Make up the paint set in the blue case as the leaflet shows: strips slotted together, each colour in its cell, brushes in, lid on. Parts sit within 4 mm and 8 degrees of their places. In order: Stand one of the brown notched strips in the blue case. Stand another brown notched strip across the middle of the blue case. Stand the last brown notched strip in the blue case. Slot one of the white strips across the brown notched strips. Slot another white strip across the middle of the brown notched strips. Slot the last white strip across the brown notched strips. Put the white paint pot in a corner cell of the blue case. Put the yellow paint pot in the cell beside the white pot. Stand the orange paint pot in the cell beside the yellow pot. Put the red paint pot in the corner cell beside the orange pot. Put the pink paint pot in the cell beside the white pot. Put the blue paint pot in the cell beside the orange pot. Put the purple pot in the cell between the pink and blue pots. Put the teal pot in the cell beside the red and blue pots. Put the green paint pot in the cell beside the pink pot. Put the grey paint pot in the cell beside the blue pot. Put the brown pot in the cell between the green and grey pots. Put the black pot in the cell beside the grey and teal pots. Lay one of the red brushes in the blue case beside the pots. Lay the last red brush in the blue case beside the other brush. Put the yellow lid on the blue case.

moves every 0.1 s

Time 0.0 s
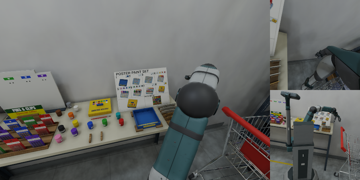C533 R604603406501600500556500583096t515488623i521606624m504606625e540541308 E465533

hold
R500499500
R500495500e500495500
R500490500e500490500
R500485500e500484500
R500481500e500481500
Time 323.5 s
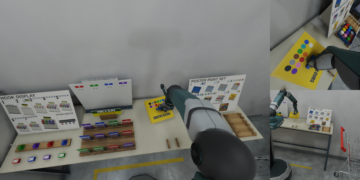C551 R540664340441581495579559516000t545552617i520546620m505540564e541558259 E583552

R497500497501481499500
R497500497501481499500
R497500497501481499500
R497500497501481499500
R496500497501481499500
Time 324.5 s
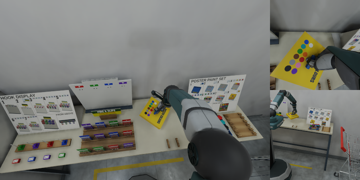C551 R537665336461584462553554566000t545552617i520546620m505540564e539558259 E583552

R495500496501481498500
R495500496501481498500
R495501497501481498500
R496501497501481498500
R496501496501481498500
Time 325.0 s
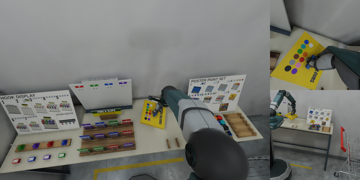C551 R536665334479586453529551581000t545552617i520546620m505540564e538558259 E583552

R495501496501481498500
R495501496501481498500
R495501497501481498500
R495501496501481498500
R495501496501481498500
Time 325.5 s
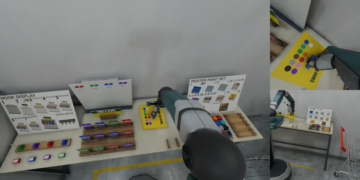C551 R534666332500587451501549587000t545552617i520546620m505540564e536557259 E583552

R495501496501481498500
R495501496501481498500
R495501496501481498500
R495501495501481498500
R495502495501481498500
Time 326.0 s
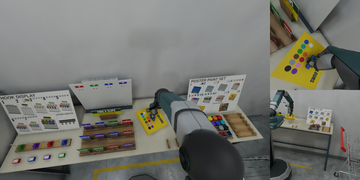C551 R533667330520587455474549583000t545552617i520546620m505540564e534556258 E583552

R495502495501481498500
R495502496501481498500
R495502495501481498500
R495501495502481497500
R495501495502481497500
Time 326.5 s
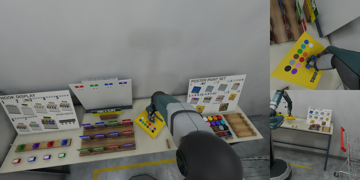C551 R531668328538587468449549571000t545552617i520546620m505540564e531555257 E583552

R496501495501481497500
R496502495501481497500
R495502495501481497500
R495502494501481497500
R496502494501482497500
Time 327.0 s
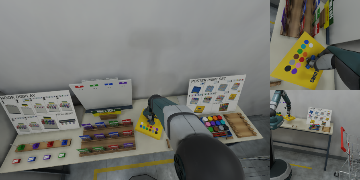C551 R529669326551585485431551551000t545552617i520546620m505540564e529553255 E583552

R496502495501482497500
R496502495501481497500
R496502494501481497500
R496502494501481497500
R497502495501482497500
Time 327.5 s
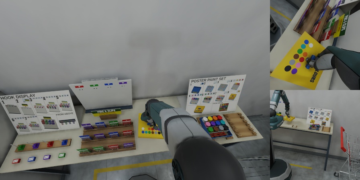C551 R528671325558582505420554527000t545552617i520546620m505540564e528551253 E583552

R497502495501484497500
R498501496501488498500
R498500497501491498500
hold
hold
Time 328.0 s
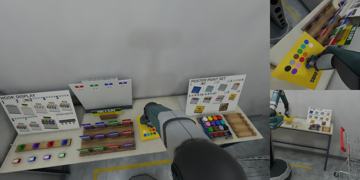C551 R527671324558579518419557511000t545552617i520546620m505540564e527550252 E583552

hold
B502500500
R500500500500500500500 B507500500
B516500500
B525500500
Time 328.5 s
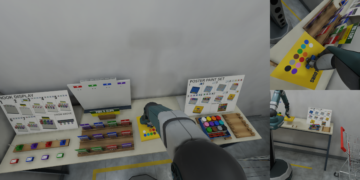C551 R527671324558579518419557511000t545552617i520546620m505540564e526550252 E583552

B533500500
B540500500
R500499499 B547500500
B554500500
B560500499
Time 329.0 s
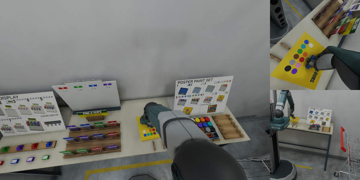C551 R527671324558579518419557511000t545552617i520546620m505540564e524550252 E583552

B565500499
B569500500
B572500500
B574500500
B574500499
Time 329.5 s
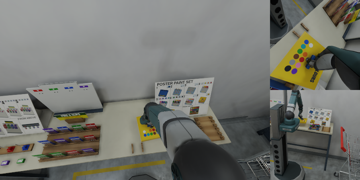C551 R527671324558579518419557511000t545552617i520546620m505540564e523550252 E583552

B574500500
B573500500
B572500500
B568500499
B564500499
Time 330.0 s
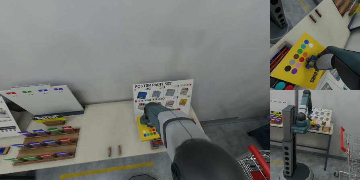C551 R527671324558579518419557511000t545552617i520546620m505540564e523550252 E583552

B559500500
B553500500
B547500500
B540500500
B531500500
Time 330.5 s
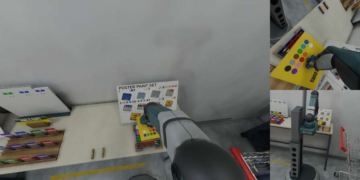C551 R527671324558579518419557511000t545552617i520546620m505540564e525550252 E583552

B523500500
B515500500
hold
hold
hold
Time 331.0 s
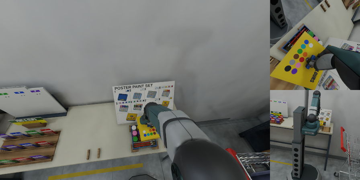C551 R527671324558579518419557511000t545552617i520546620m505540564e527550252 E583552

hold
hold
hold
hold
R493502493500501501500
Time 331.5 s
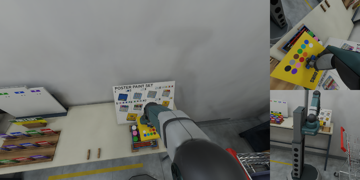C551 R527671323558579518419557512000t545552617i520546620m505540564e527550252 E583552

R485505487500502501500
R478507481500503502500
R476509480499503502500
R480511483499503502500
R485513488
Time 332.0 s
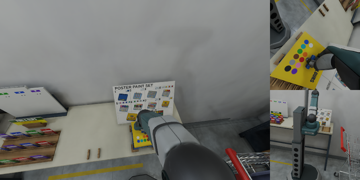C551 R517676315557581515418555515000t545552617i520546620m505540564e522549251 E583552

R492513494500501501500
R496512497
R499510499
R500509500
R500510499
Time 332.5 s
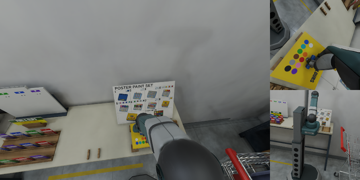C551 R515682314557581514418555516000t545552617i520546620m505540564e521552253 E583552

R500509499
R500505500
hold
hold
R499500499
hold
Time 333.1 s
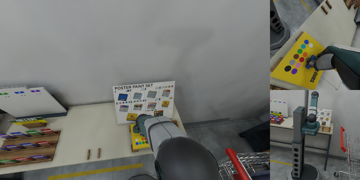C551 R515684314557581514418555516000t545552617i520546620m505540564e520553255 E583552

hold
Rt505486504i500501500
Ri500501500
Rt506486503i500500501
Rt508486500i500499500
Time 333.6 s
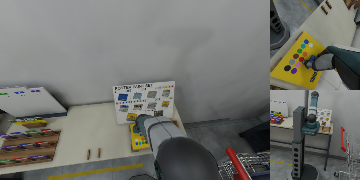C551 R515684314557581514418555516000t551537621i520546620m505540564e520553254 E583552

Rt510488499
Rt510493498i500500499
Rt509500497
Rt509502496
Rt509502495
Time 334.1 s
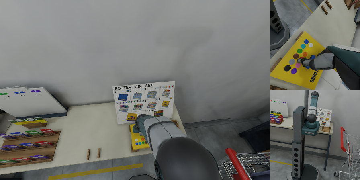C551 R515684314557581514418555516000t567530616i520546619m505540564e520553254 E583552

Rt509500495
Rt509499495
Rt508499496
R500499500t505498497
R500492500
